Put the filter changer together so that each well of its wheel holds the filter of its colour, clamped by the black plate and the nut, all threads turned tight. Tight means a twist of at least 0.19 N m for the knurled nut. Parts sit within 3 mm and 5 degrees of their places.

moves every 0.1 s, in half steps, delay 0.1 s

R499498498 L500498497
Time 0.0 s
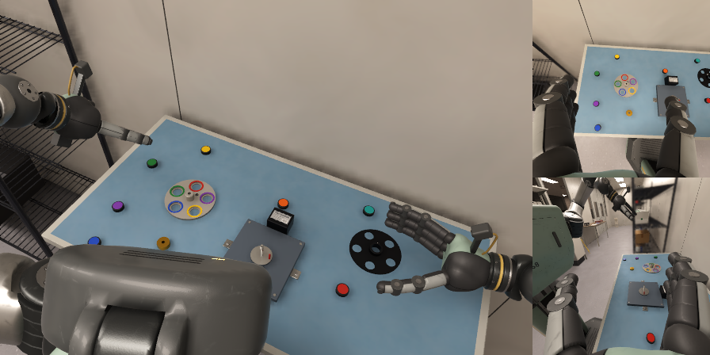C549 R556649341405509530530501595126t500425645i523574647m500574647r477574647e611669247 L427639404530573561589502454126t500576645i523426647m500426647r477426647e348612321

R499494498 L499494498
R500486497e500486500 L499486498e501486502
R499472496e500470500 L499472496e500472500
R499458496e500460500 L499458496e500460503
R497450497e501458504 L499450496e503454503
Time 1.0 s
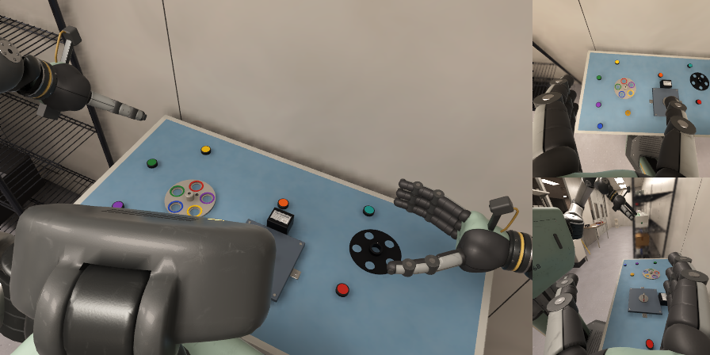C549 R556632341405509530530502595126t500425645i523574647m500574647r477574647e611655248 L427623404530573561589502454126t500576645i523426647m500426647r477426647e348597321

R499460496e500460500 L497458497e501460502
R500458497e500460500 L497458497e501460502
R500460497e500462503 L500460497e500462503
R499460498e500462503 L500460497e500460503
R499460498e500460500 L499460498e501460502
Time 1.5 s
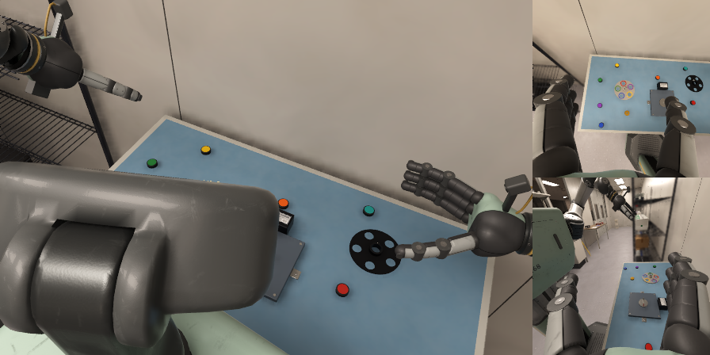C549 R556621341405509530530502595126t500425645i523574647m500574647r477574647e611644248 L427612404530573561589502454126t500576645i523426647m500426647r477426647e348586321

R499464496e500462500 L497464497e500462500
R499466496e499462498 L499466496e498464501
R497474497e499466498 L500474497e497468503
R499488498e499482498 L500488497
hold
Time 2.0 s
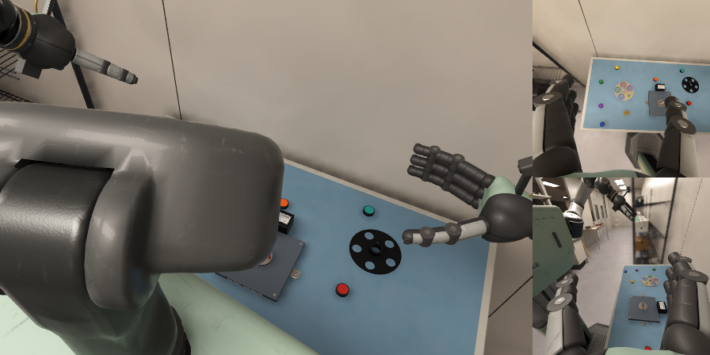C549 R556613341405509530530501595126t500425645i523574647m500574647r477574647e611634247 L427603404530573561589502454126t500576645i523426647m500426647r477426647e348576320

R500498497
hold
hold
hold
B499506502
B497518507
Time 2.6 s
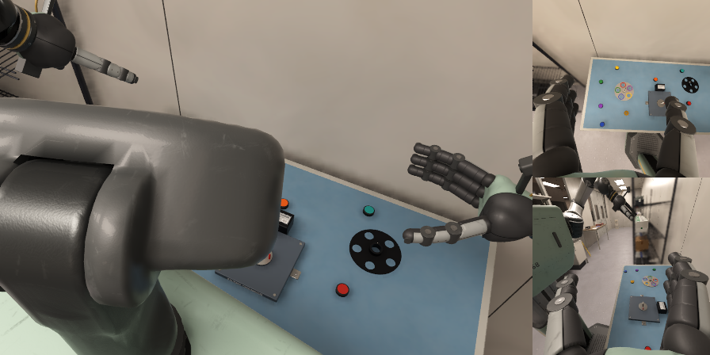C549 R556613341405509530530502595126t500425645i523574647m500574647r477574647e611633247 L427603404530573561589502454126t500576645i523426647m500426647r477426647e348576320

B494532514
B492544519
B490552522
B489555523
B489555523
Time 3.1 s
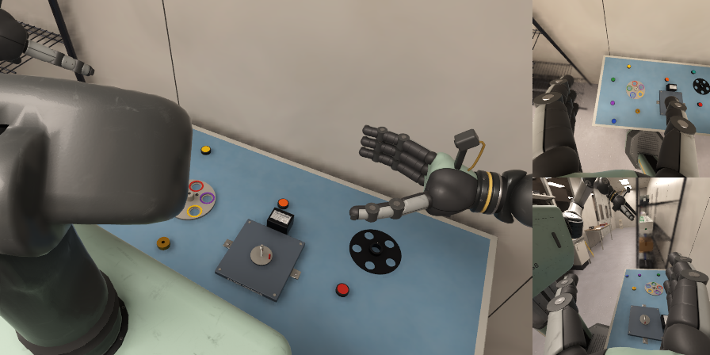C549 R534613353404509525525502597126t500425645i523574647m500574647r477574647e594633262 L403603408527573562591502459126t500576645i523426647m500426647r477426647e328576320

B491549521
B493539517
B495528512
B497513506
hold
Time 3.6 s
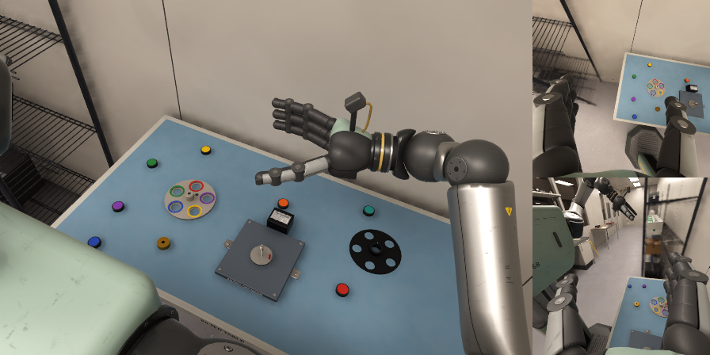C549 R504613366402509518518502598126t500425645i523574647m500574647r477574647e571633279 L368604412523573564594501465126t500576645i523426647m500426647r477426647e301575320

hold
hold
hold
hold
hold
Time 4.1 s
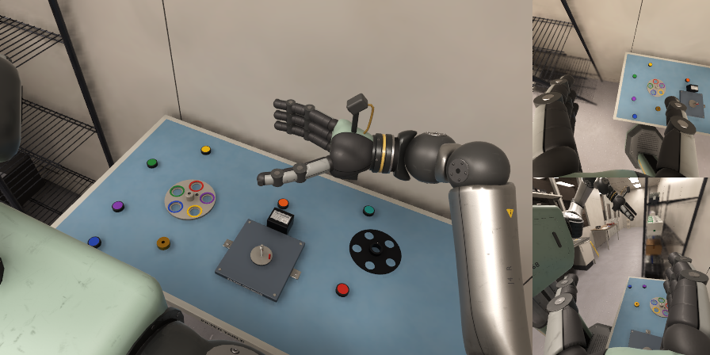C549 R505613366402509518518502598126t500425645i523574647m500574647r477574647e571633280 L370603412522573564594502466126t500576645i523426647m500426647r477426647e301576319

hold
hold
hold
Li500499500r500499500
Li500494497r500494497
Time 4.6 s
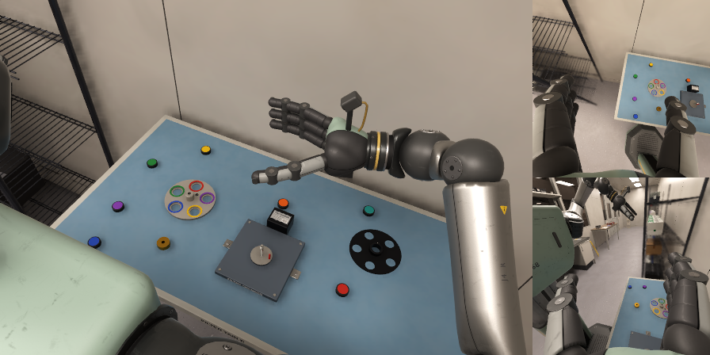C549 R504613366402509518518502598126t500425645i523574647m500574647r477574647e570633280 L368603412522573564594502466126t500576645i523426647m500426647r477426647e301576319

Li500484492r500484492
Li500480488r500480488
Li500482489r500482489
Li500487491r500487491
Li500491493r500491493
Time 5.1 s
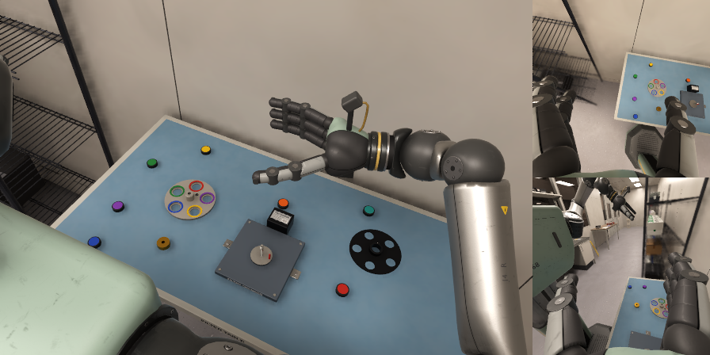C549 R504613366402509518518502598126t500425645i523574647m500574647r477574647e570633280 L368603412522573564594502466126t500576645i523407636m500426647r477407636e301576319

hold
hold
hold
hold
L503500500500498497500
L510500505499496493500
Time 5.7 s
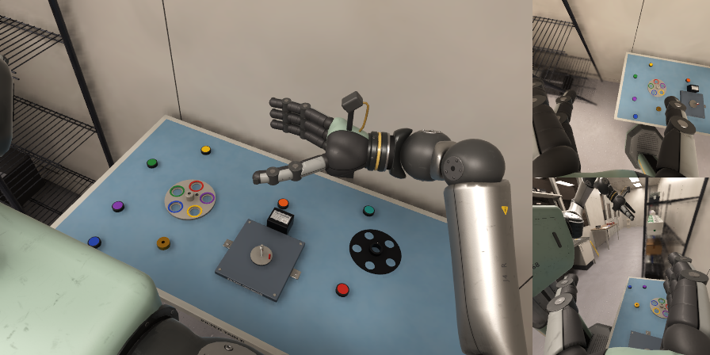C549 R504613366402509518518502598126t500425645i523574647m500574647r477574647e570633280 L368603412522573564594501466126t500576645i523398629m500426647r477398629e301576319

L512502508497494490500
L518502511497494487500
L520504514497492484500
L524506516496490480500
L528506518495488478500
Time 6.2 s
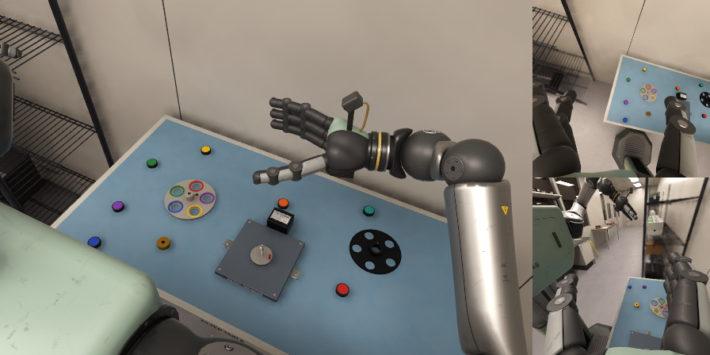C549 R504613366402509518518502598126t500425645i523574647m500574647r477574647e570633280 L373604416527572564595489472126t500576645i523398629m500426647r477398629e300576324

L532506522492486475500
L536508524491484471500
L542512525491482468500
L546514526489480465500
L549514526484480463500
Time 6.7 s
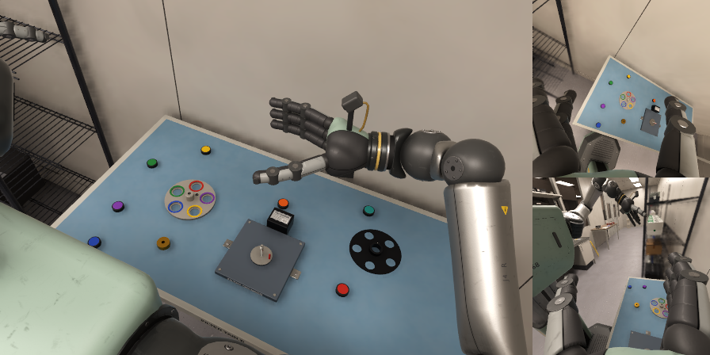C549 R504613366402509518518502598126t500425645i523574647m500574647r477574647e570633280 L384607423536569562592462489126t500576645i523398629m500426647r477398629e301580335

L552516527482478460500
L555518527481476456500
L557520527477474454500e510528552
L561522525474472451500
L562526523470470449500
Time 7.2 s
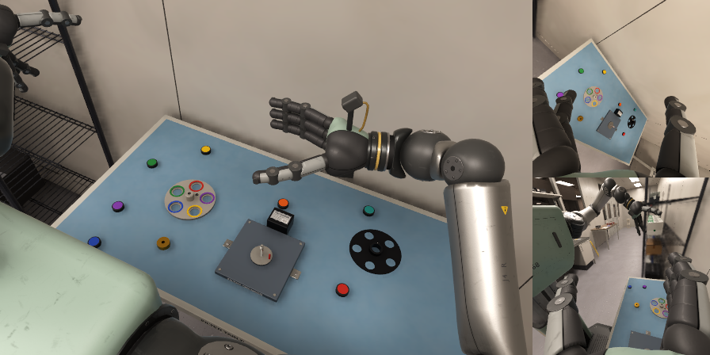C549 R504613366402509518518502598126t500425645i523574647m500574647r477574647e570633280 L399613431549564559568430519126t500576645i523398629m500426647r477398629e303587349

L565528523466468448500
L568530524462468446500
L566532522459466443500
L565534518455464441500
L566536515451464442500e533566548
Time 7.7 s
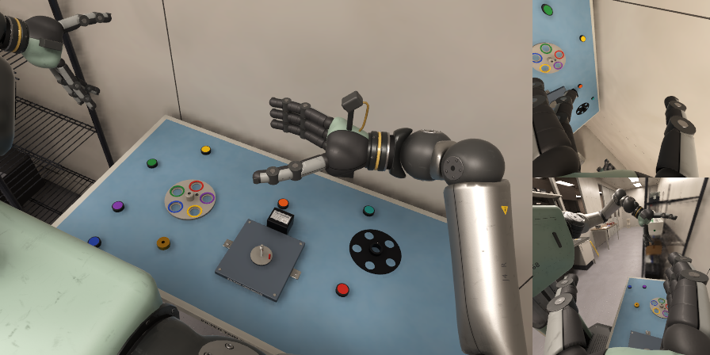C549 R504613366402509518518502598126t500425645i523574647m500574647r477574647e570633280 L418621438563555555516422561126t500576645i523398629m500426647r477398629e308599364

L564540513448464442500e538576547
L564544513444462440500
L563544512441460440500
L560548509436460441500
L558552506434460441500
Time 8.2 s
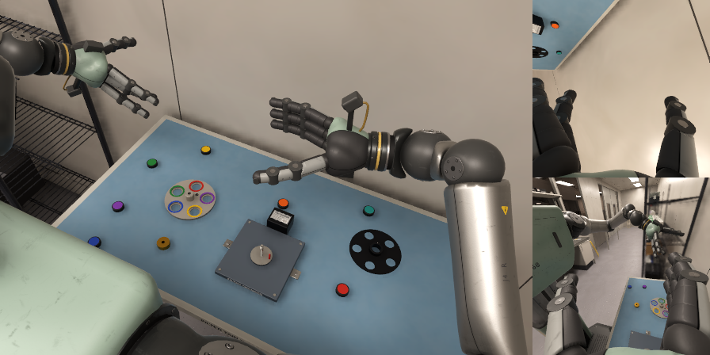C549 R504613366402509518518502598126t500425645i523574647m500574647r477574647e570633280 L436633442571546552456471585126t500576645i523398629m500426647r477398629e317618375

L555552503434458441500
L552554500432458442500
L550558497431458444500
L546560495429456445500
L540560495430456446500
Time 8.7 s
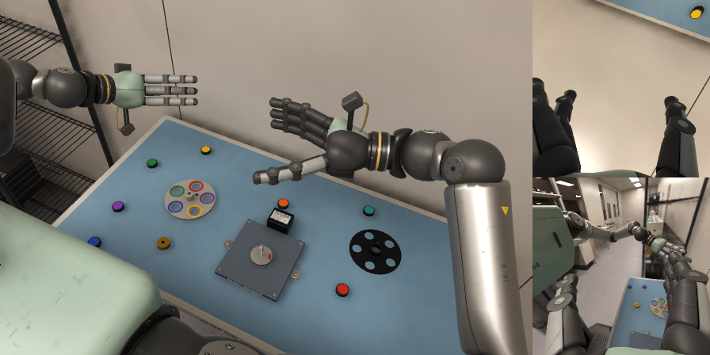C549 R504613366402509518518502598126t500425645i523574647m500574647r477574647e570633280 L451648442574541553433553552126t500576645i523398629m500426647r477398629e328639378

L536558493432456448500
L530556492433452449500
L523554493434452451500
L516552491438452453500e540556473
L509548492442450457500e536546474
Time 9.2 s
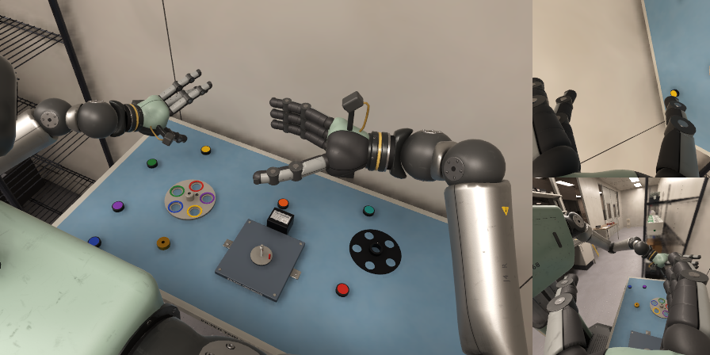C549 R504613366402509518518502598126t500425645i523574647m500574647r477574647e570633280 L460664441569542559464590478126t500576645i523398629m500426647r477398629e341659372

L503546495445450460500e536542474
L499546493448450461500e535540473
L493540492452450462500e530536474
L489538491454450465500e529532475
L488536489457452468500e527528477
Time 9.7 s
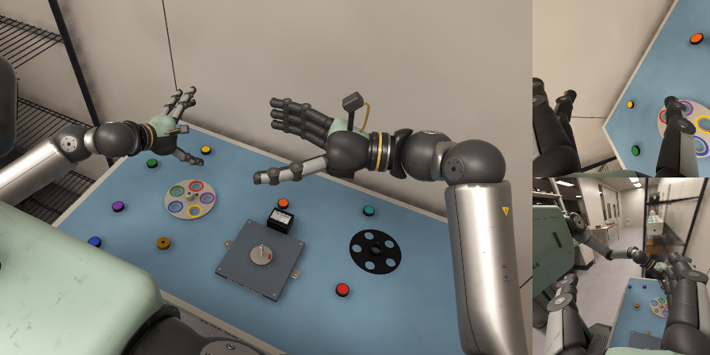C549 R504613366402509518518502598126t500425645i523574647m500574647r477574647e570633280 L460676440556550565518570431126t500576645i523398629m500426647r477398629e350670365

L485536489461452470500e527524477
L484534487462454472500e523522478
L483532486467456473500e521520479
L483528486470460478500e521518482
L486526483475462480500e520516483
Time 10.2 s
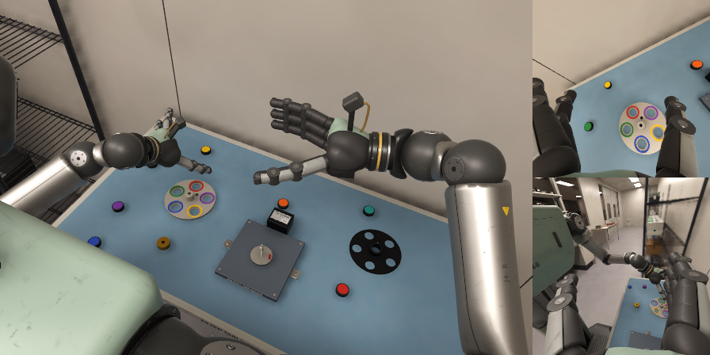C549 R504613366402509518518502598126t500425645i523574647m500574647r477574647e570633280 L456686437542561567564532430126t500576645i523398629m500426647r477398629e356677358

L487522485477466483500e517512486
L487522485479470484500e515510487
L485518486483472486500
L488516486485476489500
L491512489488480492500
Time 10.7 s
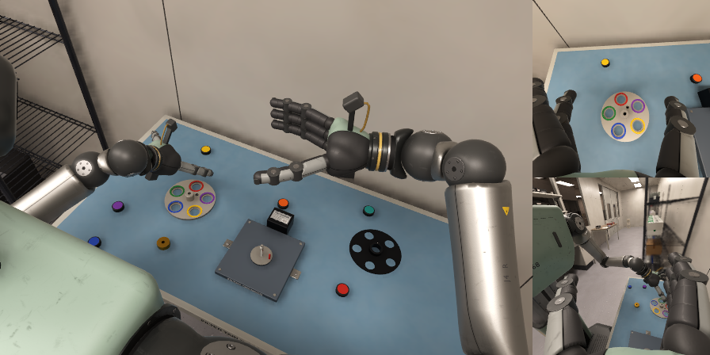C549 R504613366402509518518502598126t500425645i523574647m500574647r477574647e570633280 L453693433532569565586508449126t500576645i523398629m500426647r477398629e359680353

L492510491491484492500e509504498
L493508492492488494500e506502500
R496498498 L493504495495492497500e506502500
Le506502500
hold
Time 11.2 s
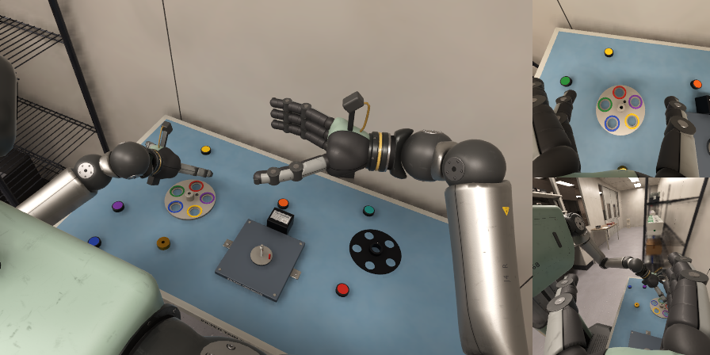C549 R504613366402509518518502598126t500425645i523574647m500574647r477574647e570633280 L451695432528572563591500459126t500576645i523398629m500426647r477398629e361681351

hold
hold
L499498498
L497496497
hold
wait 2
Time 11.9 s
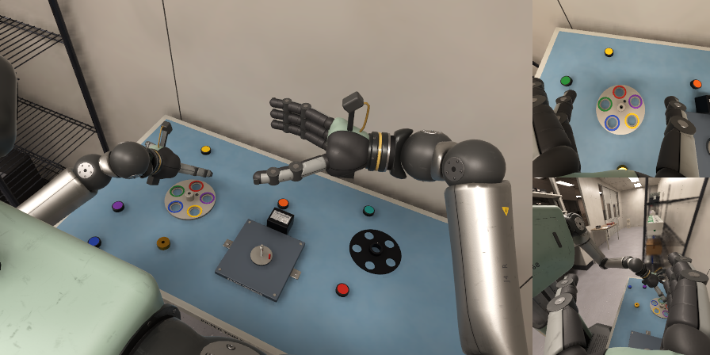C549 R504613366402509518518502598126t500425645i523574647m500574647r477574647e570633280 L451695431528572563591500459126t500576645i523398629m500426647r477398629e362682351

L496526498500506500500t500497500m500504500
L494556500500512500500t500493500m500507500
L493574501500518500500t500490500m500509500
L494576500502520499500t500489500m500510500
L496572498502516499500t500491500m500510500e470488502
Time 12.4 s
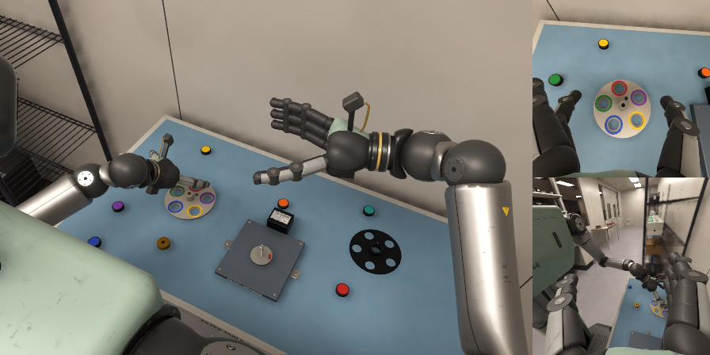C549 R504613366402509518518502598126t500425645i523574647m500574647r477574647e570633280 L451707431534572560587500450115t500567645i523398629m500435647r477398629e356680350

L497556500502510499500t500492500m500511500e481490506
L497528500500506500500t500494500m500511500
L499508498t500494499m500511500
Lt500494499m500511500
Lt500493500m500511500
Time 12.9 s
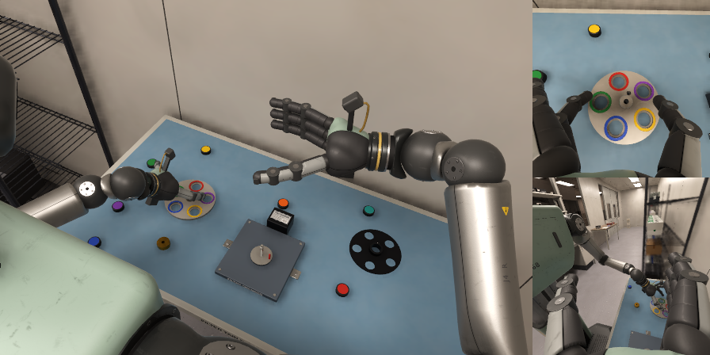C549 R504613366402509518518502598126t500425645i523574647m500574647r477574647e570633280 L451718432539572557583500444088t500557645i523398629m500451647r477398629e351678350

Lt500492500m500511500
Lt500491500m500512500
Lt500491500m500512500
Lt500491500m500505500
Lt500491500m500505500
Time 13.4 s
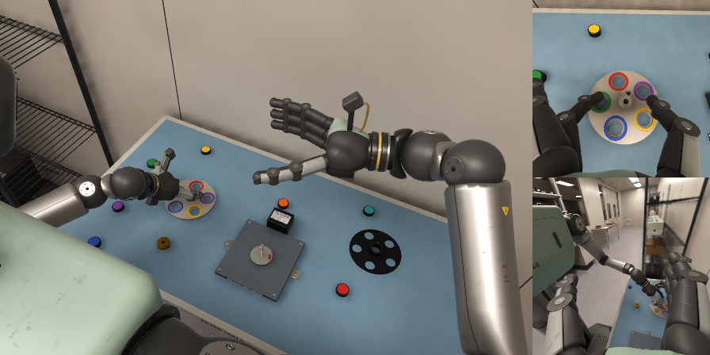C549 R504613366402509518518502598126t500425645i523574647m500574647r477574647e570633280 L451717432539572558583500444059t500545645i523398629m500469647r477398629e352679350

Lt500491500
Lt500490500m500503500
Lt500490500
Lt500495499i500501501m500510498r500501501
Lt500499500i500499500m500501500r500499500
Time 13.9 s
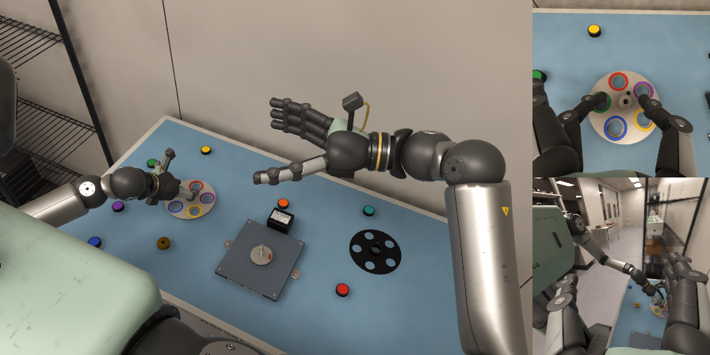C549 R504613366402509518518502598126t500425645i523574647m500574647r477574647e570633280 L451717432539572558583500444044t500533645i523398629m500472647r477398629e352679350

Lt500497500
Lt500497500
L502510496
L505528493t500499500m500501500
L506534492501500502500t500496500m500505500
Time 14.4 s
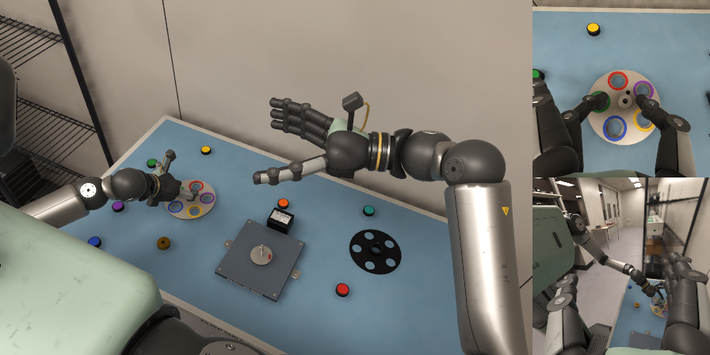C549 R504613366402509518518502598126t500425645i523574647m500574647r477574647e570633280 L451719431539572557583500444040t500530645i523398630m500473647r477398630e352679350

L502530496t500494500m500506500
L499520498
L499508498t500498499i500499499m500503499r500499499
Lt500494498i500501500m500509497r500501500
Lt500499500i500499499m500501500r500499499
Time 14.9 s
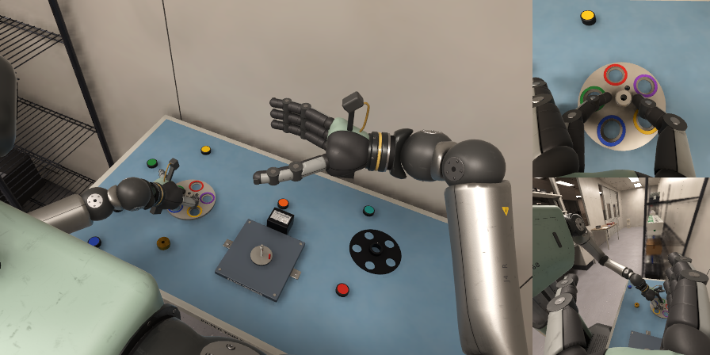C549 R504613366402509518518502598126t500425645i523574647m500574647r477574647e570633280 L452725430538572558583501444026t500524644i523399631m500480646r477399631e352679350

Lt500497501m500502501
Lt500502501m500502502
Lm500504500
Lm500505500
Lm500506500
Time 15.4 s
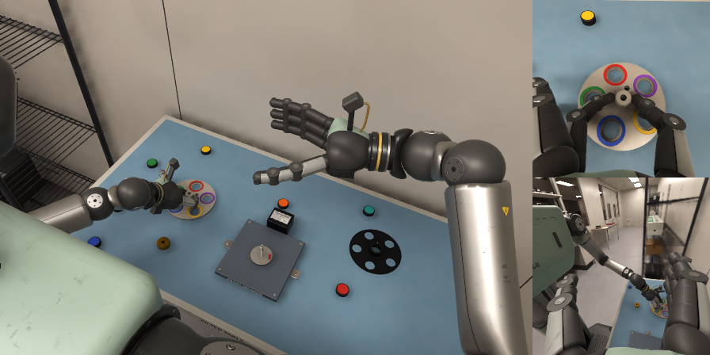C549 R504613366402509518518502598126t500425645i523574647m500574647r477574647e570633280 L452725431538572558583501444023t500524645i523400631m500484647r477400631e352679350

Lt500498499m500502499
Lt500493498i500499499m500507496r500499499
Lt500489496i500502502m500514493r500502502
Lt500486496i500506505m500518492r500506505
Li500507506r500507506
L500482497i500507505r500507505e499498508
